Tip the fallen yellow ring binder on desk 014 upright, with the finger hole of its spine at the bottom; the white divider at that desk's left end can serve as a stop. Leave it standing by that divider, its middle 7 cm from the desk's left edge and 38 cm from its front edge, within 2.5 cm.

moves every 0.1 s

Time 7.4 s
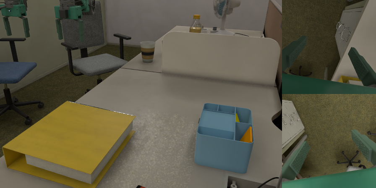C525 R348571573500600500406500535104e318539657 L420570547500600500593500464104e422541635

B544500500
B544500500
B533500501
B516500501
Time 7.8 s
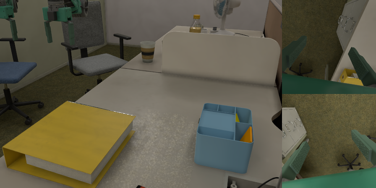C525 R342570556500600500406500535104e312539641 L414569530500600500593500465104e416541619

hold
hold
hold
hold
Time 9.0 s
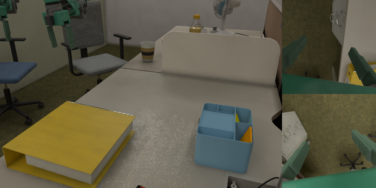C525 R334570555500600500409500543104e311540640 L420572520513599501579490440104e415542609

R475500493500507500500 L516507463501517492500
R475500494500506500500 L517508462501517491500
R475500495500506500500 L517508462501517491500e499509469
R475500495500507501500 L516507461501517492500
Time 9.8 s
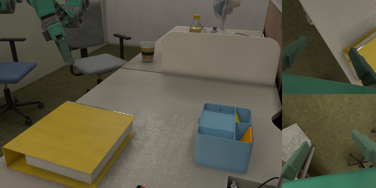C525 R313570551500600500420500560104e307540640 L433578488535593493537479409104e414549583

R478500498500506500500 L516510460501517492500
R481500499500505500500 L516509460500517492500
R486500499500504500500 L515510461500518491500
R490500500 L515510461501518491500
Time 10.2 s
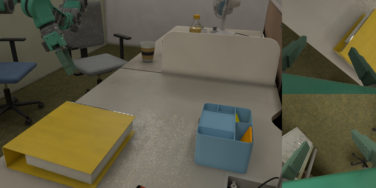C525 R306570550500600500424501565104e306540639 L439582471543589485510478403104e415549574

R496500500501501501500 L515511461501517492500
R499500500 L516511460500517492500
R500500500500500500500 L516512461500518492500
L515512461501518492500
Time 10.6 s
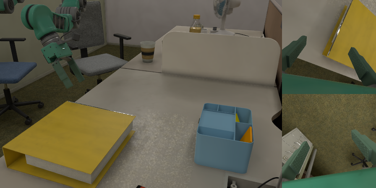C525 R305570551500600500424500565104e305540639 L446587455548584475484481403104e415547565

L513512462501518492500
L513512462500518492500
L513513465500517491500
L511514468500517491500
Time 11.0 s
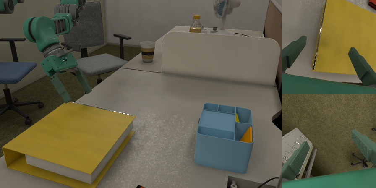C525 R305570551500600500424500565104e305540639 L451592440551578465458486410104e417543558

L509513471501518492500
L508511475501518492500
L507509479500517492500
L505508483500517493500
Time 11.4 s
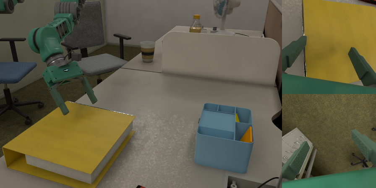C525 R305570551500600500424500565104e305540639 L454596430549573453436494423104e418541553

L503507488501515494500
L502503492501511495500
L500501496500506497500
hold
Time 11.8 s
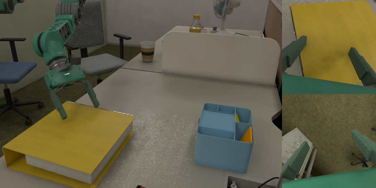C525 R305570551500600500424500565104e305540639 L455597427547571447426499433104e419541554

hold
hold
L500502500
L500510500
L501518500
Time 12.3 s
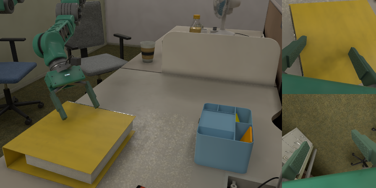C525 R305570551500600500424500565104e305540639 L454599427547571447426499433104e419542554

L501518499
L501520503
L500521511
R499500502 L499521520503500502500
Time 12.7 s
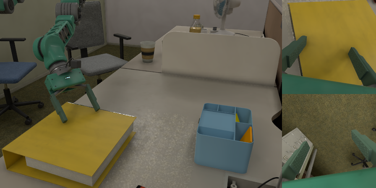C525 R305570550500600500424500565104e305540639 L455599425548569445426498433103e419542554

L499522534505500503500
L499524547506500504500
L500525557506500504500
L500526562507500505500
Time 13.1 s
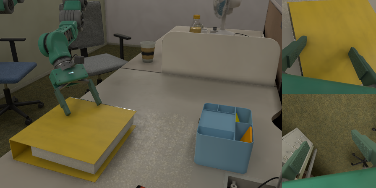C525 R306570550500600500424500565104e305540639 L455599438546571446425498434103e419552567

L500527566508500505500
L500527567508500506500
L500527568508499506500
L500526568508499506500
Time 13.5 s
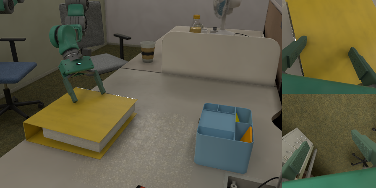C525 R306570550500600500424500565104e305540639 L456599460542574448424498435103e419561588

L499526569509499506500
L499525569509499506500
L499525569508499506500
L499524568508499506500
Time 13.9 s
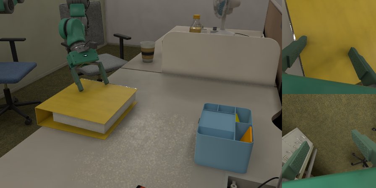C525 R306570550500600500424500565104e305540639 L456600484539579452424498435103e417565608

L498523568509499506500
L498522566508499506500
L499520561508499505500
L499519556507499505500
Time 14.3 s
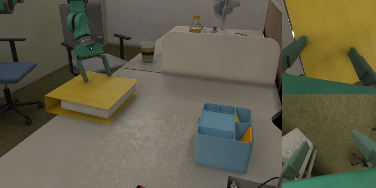C525 R306570550500600500424500565104e305540639 L456600507535583456423498436103e414564626

L499518543507499504500
L498517531
L498517519
L498517513
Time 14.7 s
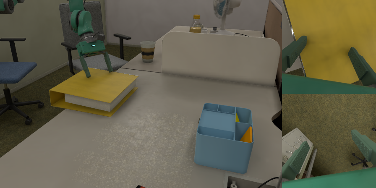C525 R306570550500600500424500565104e305540639 L457600517533585458424498436103e411562634

hold
hold
L498504510
L498491510
L498481507504501499500
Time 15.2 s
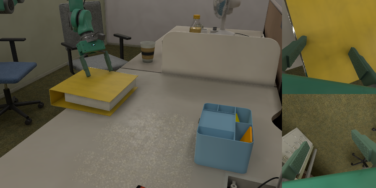C525 R305570551500600500424500565104e305540639 L456599520532586461424499435104e411561634

L498473499504502495500
L494471497505503491500
L488471498506503487500
L481474499508504484500
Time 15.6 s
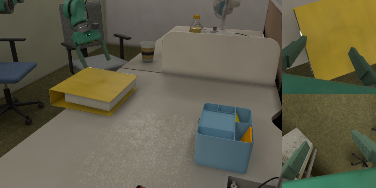C525 R305570550500600500424500565104e305540639 L453587519541584465422513439104e413560631

L477480497508505484500
L475484495508505484500
L473487495508505483500
L470490494508505483500
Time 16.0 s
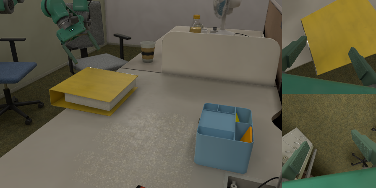C525 R305570551500600500424500565104e305540639 L443579518559575470424538447104e417560626

L468494493509505484500
L466496492509505484500
L466497491508505484500
L467500491508505483500
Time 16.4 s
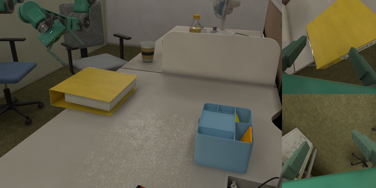C525 R305570550500600500424500565104e305540639 L429577515574562474433562458104e416561617

L468505490508505483500
L471511487508505484500
L473517485508505484500
L475520484508505484500
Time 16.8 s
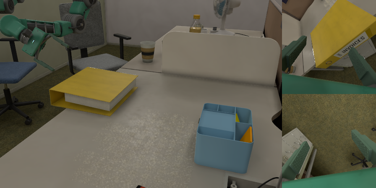C525 R305570551500600500424500565104e305540639 L416581510585546475448581471104e410561607

L476523484508506484500
L479525483508506484500
L483527483508505484500
L488530481508505484500
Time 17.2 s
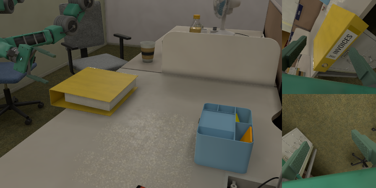C525 R305570551500600500424500565104e305540639 L407591503592527472468593484104e402562597

L492532480508506484500
L494533480508506484500
L495531481507505485500
R500500500 L496525485506504488500
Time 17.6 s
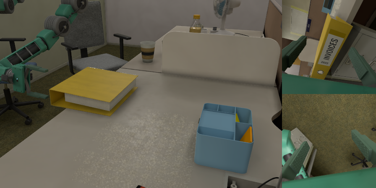C525 R305570551500600500424500565104e305540639 L404604495594508468491600497104e394560585

L498517489504503492500
L499510495
hold
hold
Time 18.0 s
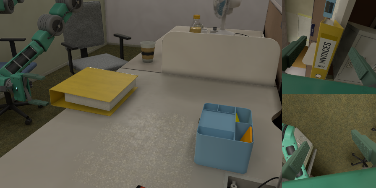C525 R305570551500600500424500565104e305540639 L404609492594502465498600500104e390558580

hold
L507500498501501500482
L516500496
L527501495
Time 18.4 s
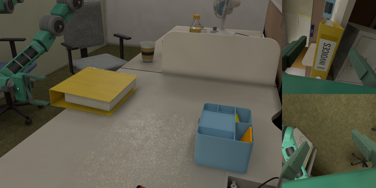C525 R305570551500600500424500565104e305540639 L406609491593502465498600501104e392559581

L532501493
L532500491
L530500490
L529500489
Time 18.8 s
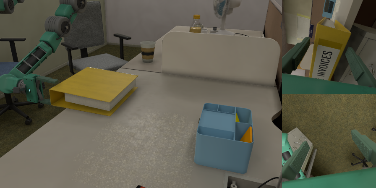C525 R305570551500600500424500565104e305540639 L420609487594502465498600501086e398560582

L528501490500500500460
L523501491500500500460
L516501494500501500460
L508500497500501500460
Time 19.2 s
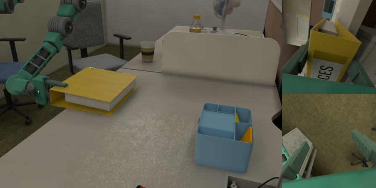C525 R305570551500600500424500565104e305540639 L429609483593502464498600501070e401560582

L503500500500500500490
L501500500500500500490
L501499500499500500490
L501494501497500501500
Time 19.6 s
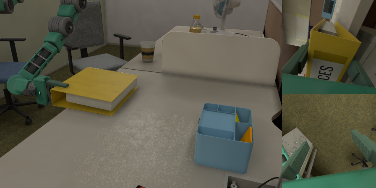C525 R305570551500600500424500565104e305540639 L430609483593502464498600501069e402560582

L502487503494500502500
L505477506489500504500
L509470509486499505500
L516464512483499506500
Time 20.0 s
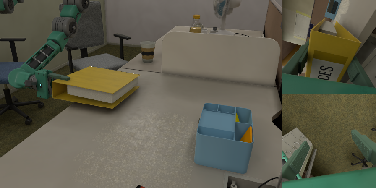C525 R305570551500600500424500565104e305540639 L432602486593502464493599489069e405562589

L522463515482499507500
L530464517482499507500
L536467519483499507500
L539469520483499507500
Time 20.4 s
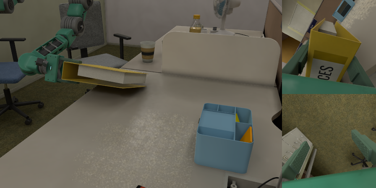C525 R305570551500600500424500565104e305540639 L443587493593502463485593466069e412563604

L540470522483499507500
L540473523483499507500
L540474524483498507500
L540476525483498507500
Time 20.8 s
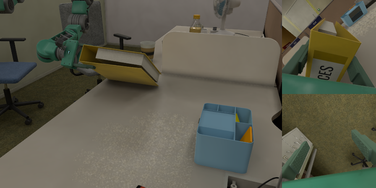C525 R305570551500600500424500565104e305540639 L460575502593501463477581446069e416562618

L540477527483498507500
L541480529483499507500
L541482530483499507500
L541484530484498507500
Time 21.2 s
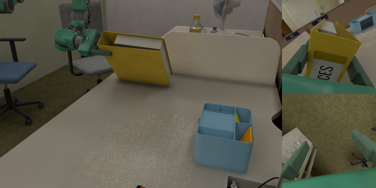C525 R305570551500600500424500565104e305540639 L477566513593500462471564429069e415560632

L541486531484498507500
L542488532484498508500
L541491533484498507500
L541493534485498507500
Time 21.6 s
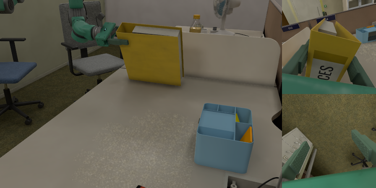C525 R305570551500600500424500565104e305540639 L494559526593500463466542416069e409557640

L542496535486498507500
L544498535486498507500
L544500535487498506500
L544501533488497506500
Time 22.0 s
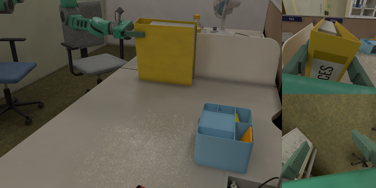C525 R305570551500600500424500565104e305540639 L512557540593500462463519409069e398556641

L543503529488497505500
L542503521491497504500
L541503512494498503500
L537502502498498502500
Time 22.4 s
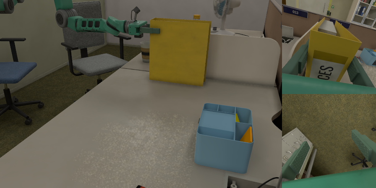C525 R305570551500600500424500565104e305540639 L529557549593500463463500407069e397558632

L531501495
L524501493
L516501494500500500500
L508500496
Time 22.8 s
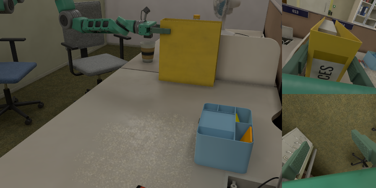C525 R305570551500600500424500565104e305540639 L539558547593500464464500407069e403558625

L503500498
hold
hold
L500499500
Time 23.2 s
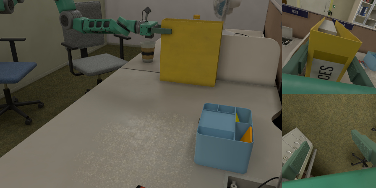C525 R305570551500600500424500565104e305540639 L540558547593500464464500407069e404558625

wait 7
L500500500500500500513
hold
hold
hold
hold
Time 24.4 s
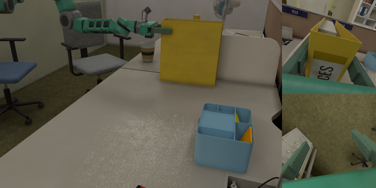C525 R305570551500600500424500565104e305540639 L540557547593500464464500407075e404558625

hold
hold
hold
L498500501
L490500503
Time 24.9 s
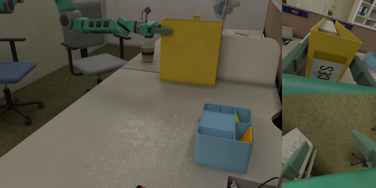C525 R305570551500600500424500565104e305540639 L539557547593500464464500407082e404558625

L479499507500500500521
L467499512
L458496515
L454495517
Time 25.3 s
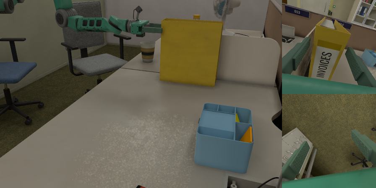C525 R305570551500600500424500565104e305540639 L527557551593500464464500407090e394556634

L455495517
L464496514
L475497509
L488497504
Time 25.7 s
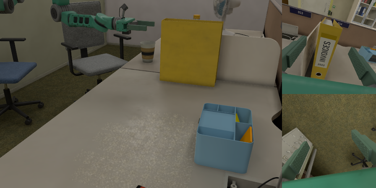C525 R305570551500600500424500565104e305540639 L511555557593500464464500407103e385551647

L497499501
hold
hold
hold
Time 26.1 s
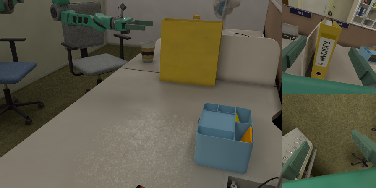C525 R305570551500600500424500565104e305540639 L511555558593500464464500407103e385551648

hold
hold
hold
hold
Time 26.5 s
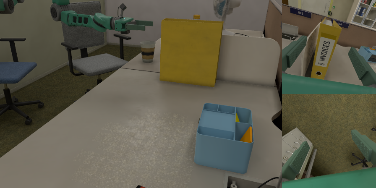C525 R305570551500600500424500565104e305540639 L511555558593500464464500407103e385551648

hold
hold
hold
hold
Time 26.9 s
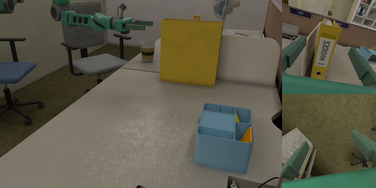C525 R305570551500600500424500565104e305540639 L511555558593500464464500407103e385551648

done
